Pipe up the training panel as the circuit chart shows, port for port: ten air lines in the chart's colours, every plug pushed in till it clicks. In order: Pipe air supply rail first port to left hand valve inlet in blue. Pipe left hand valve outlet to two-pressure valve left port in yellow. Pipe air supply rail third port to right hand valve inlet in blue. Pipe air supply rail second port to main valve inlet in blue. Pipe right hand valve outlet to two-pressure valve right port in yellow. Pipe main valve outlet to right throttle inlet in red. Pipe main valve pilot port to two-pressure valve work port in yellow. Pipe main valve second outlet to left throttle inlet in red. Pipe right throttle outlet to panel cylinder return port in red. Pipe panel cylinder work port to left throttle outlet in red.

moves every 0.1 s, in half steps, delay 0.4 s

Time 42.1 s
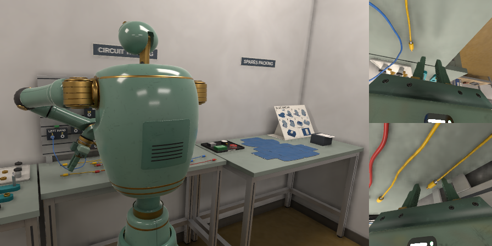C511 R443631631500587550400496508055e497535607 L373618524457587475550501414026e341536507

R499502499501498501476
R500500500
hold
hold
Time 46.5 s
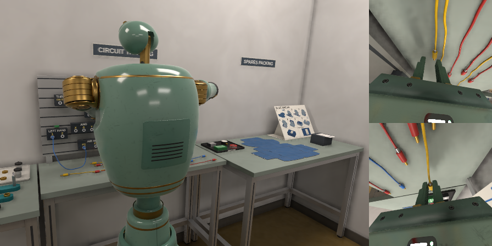C511 R510619642542586527447500585012e538526605 L406627599450586495526509404026e400551543

L511502500e505520494
L507504498
L506504500501500499475
hold
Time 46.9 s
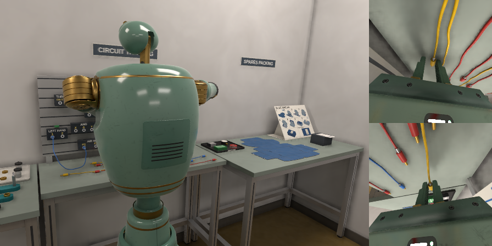C511 R510619642542586527447500585012e538526605 L407630601449586494529510405026e411555542

L501502501
hold
hold
hold
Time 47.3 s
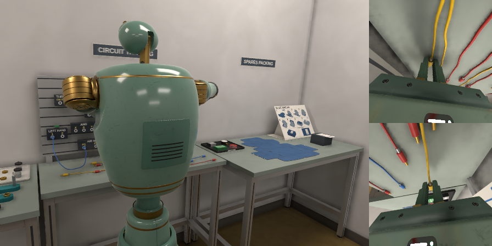C511 R510619642542586527447500585012e538526605 L408630600449586494529510405012e411556541

R500494500 L503490500500500500500
R496486499 L506474497e472480510
R483472492500496503500 L504444490500504500500e438454517
R468460484500490503500 L499422480499508499500e422428520
R442456471502480504500 L486418474497514500500e418414515
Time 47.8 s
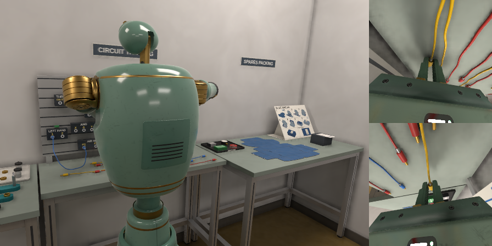C511 R510619642542586527447500585012e538526605 L408630600450586494529510405012e411556541

R418460459502472507500 L473428470496520502500e424416506
R403468451502466510500 L461450472494524500500e429430497
R399476450503464511500 L457470476494526500500
R396484450503464511500 L454484479496528502500
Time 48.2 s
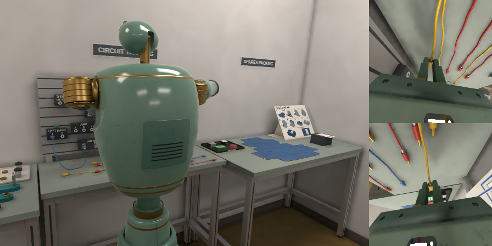C511 R505613640540587529442499582012e539522605 L409618598449586497524511404012e400548544

R395486449502464510500 L454488482496528502500
R396486447502462510500 L454488482496528502500
R395484449503462511500 L454486482497530500500
R395484449503464511500 L454482482499530501500
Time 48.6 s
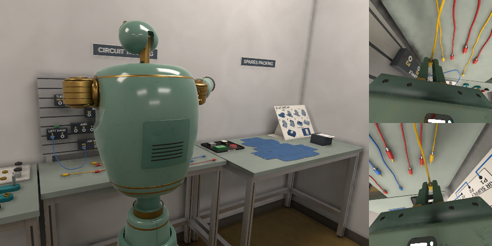C511 R485607630525589539424492565012e533518607 L401609593449586504506509401012e385533544

R395482449503464511500 L455478481499530501500
R395480449502462510500 L455474481496530502500
R395478449502464510500 L454470479496530502500
R396476447502464513500 L455470478496532502500
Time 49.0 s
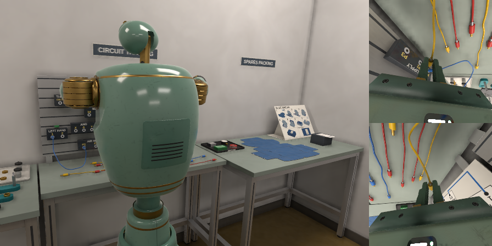C511 R461603618505589546410484540012e518517609 L390606589450585515482507402012e370527537

R397476446502464513500 L454470474497534500500
R399476442503464511500 L451474468497532500500e440476439
R401476439502464510500 L449478464497532500500e441480432
R404474436502464510500 L446482458497534503500e445484427
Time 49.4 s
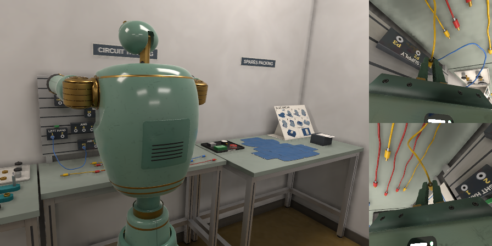C511 R441600608489588546404478518012e507516609 L382601586453585523463505407012e361522532

R407474433503464511500 L447484454497534503500
R408474431503464511500 L447490448496534502500
R407474430503464511500 L443492447497534500500e452500399
R407476436502466510500 L440496453497532500500e458506396
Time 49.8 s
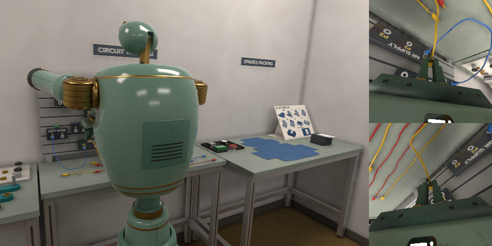C511 R420595596470586542405471492012e494516607 L371595579460585533441503420012e349516519

R409480448502466510500 L438500464497530500500
R423486478502474507500 L444502489499524501500
R441494505502484507500 L455504510499516501500
R467496515499492504500 L472502515
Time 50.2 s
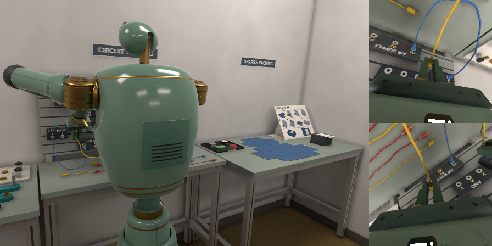C511 R400589581454582534413464467012e482516602 L360593569468586541422501437012e337514499

R488500510 L489500509
hold
R501500501
hold
